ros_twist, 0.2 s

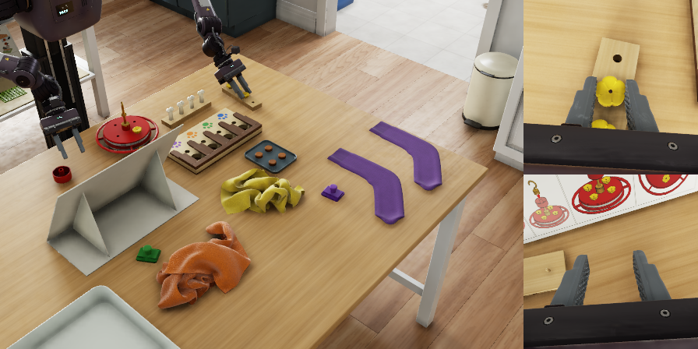R 535 -344 936, 68 -18 -71, -25 -97 0, 44. L 604 352 835, 73 1 -68, 1 -100 0, 28. Base. Camera 1961 -1112 2112, -50 58 -64, 76 65 0

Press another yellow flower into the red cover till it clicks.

right_twist: {linear: {x: 0.000, y: 0.000, z: 0.000}, angular: {x: 0.00, y: 0.00, z: 0.00}}
right_gripper: {position: 0.044}
left_twist: {linear: {x: 0.002, y: 0.004, z: 0.090}, angular: {x: 0.00, y: 0.00, z: 0.00}}
left_gripper: {position: 0.000}
cmd_vel: {linear: {x: 0.000, y: 0.000}, angular: {z: 0.00}}
